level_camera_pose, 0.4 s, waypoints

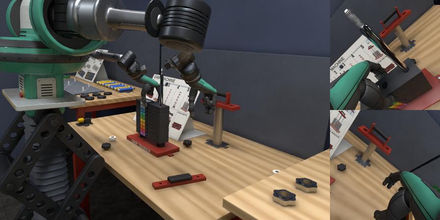R 135 264 982, 1 100 -1, 81 0 58, 65, tips 15 7 124, 24 87 126, 6 86 125, -10 40 66, -21 39 59. L -54 285 1198, 2 100 5, -82 4 -57, 48, tips 15 -18 124, 24 -81 126, 6 -81 126, -10 -43 56, -22 -41 51. Base. Camera 483, 0 25 97, 100 -2 0
R534566496501600499581500558065t500500500i500500500m500500500r500500500l500500500 L486571550502600505418504443048t500500500i500500500m500500500r500500500l500500500 B500500500

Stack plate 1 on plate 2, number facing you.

R534566496501600499581500558064t500499500l500500499 L486572549502600505418504443068t500512500i500492499m500492499r500502505l500501504
